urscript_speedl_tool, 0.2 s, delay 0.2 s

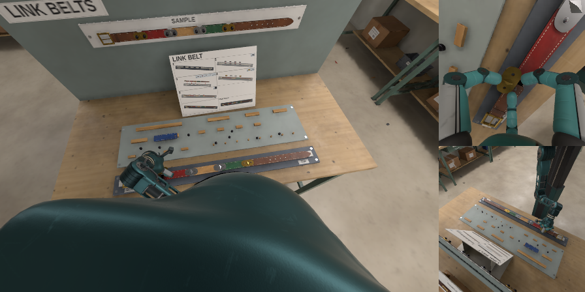R -259 711 238, 2 100 6, 15 5 -99, 37, tips 0 -28 136, 23 13 136, -22 13 136. Base. Head 19 62. Camera 743, 0 89 46, 100 0 0

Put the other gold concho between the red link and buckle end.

speedl(in_tool([0.002, 0.034, 0.004, 0.00, 0.00, 0.00]), a=5)
rq_move(217)
set_thumb([0.000, 0.000, 0.000])
set_index([0.000, 0.000, 0.000])
set_middle([0.000, 0.000, -0.005])
set_base([0.000, 0.000, 0.00])
set_head([0.00, 0.00])
